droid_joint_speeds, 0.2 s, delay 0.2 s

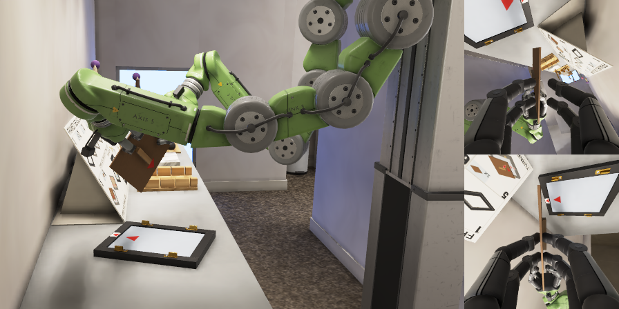R joints 26 0 12 124 96 -136 -102, 499 -210 255, 56 48 -68, -79 55 -27, 0, tips 19 -6 146, 18 6 146, -18 7 146, -18 -6 146. L joints -8 28 32 45 107 -127 -149, 574 -93 271, -20 -84 -50, 84 -41 35, 18, tips 18 17 146, 18 -17 146, -18 -17 146, -18 17 146. Torso joints 769. Base. Camera 489 1090 510, -14 -96 -23, -99 13 4

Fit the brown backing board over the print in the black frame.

[0.00, 0.00, 0.00, 0.00, -0.01, 0.00, 0.00, 1.00, 0.000, 0.000, 0.000, 0.000, 0.000, 0.000, 0.000, 0.000, 0.000, 0.000, 0.000, 0.000, -0.06, 0.17, -0.11, -0.16, -0.05, -0.05, -0.01, 0.93, 0.000, 0.008, 0.009, 0.000, -0.010, 0.011, 0.000, -0.007, 0.011, 0.000, 0.010, 0.011, 0.000, 0.000, 0.000, 0.00]
